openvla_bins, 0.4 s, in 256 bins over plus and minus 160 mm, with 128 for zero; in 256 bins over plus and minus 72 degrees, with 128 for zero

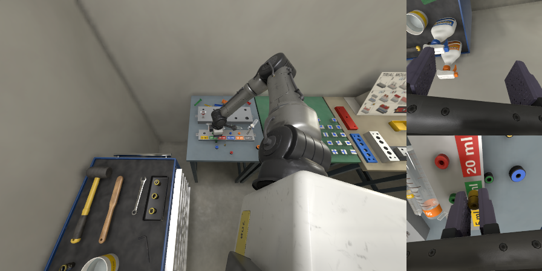R 85 -8 885, 1 51 86, 5 86 -51, 14. L -326 530 -25, 0 51 86, -32 82 -48, 94. Base. Head -71 60. Camera 825, 0 -51 -86

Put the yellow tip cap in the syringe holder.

77 110 142 128 112 101 27 128 128 128 128 128 128 255 128 128 128 128 128
